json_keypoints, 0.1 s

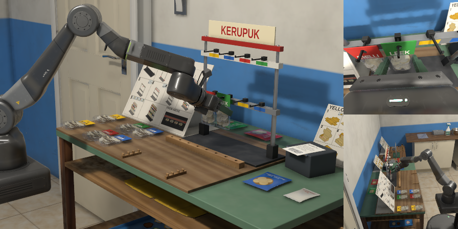R 702 -411 146, 87 -1 -50, -1 -100 0, 63. Base. Camera -591 -1712 617, 61 75 -26, 78 -63 1
{"arm": {"points": [597.5, -410.2, 205.7, 702.1, -369.7, 146.1, 701.3, -453.0, 146.3]}, "base": [0.0, 0.0, 0.000]}

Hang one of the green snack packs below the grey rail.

{"arm": {"points": [597.6, -410.6, 204.0, 702.2, -372.5, 144.4, 701.5, -451.1, 144.6]}, "base": [0.0, -0.1, 0.000]}
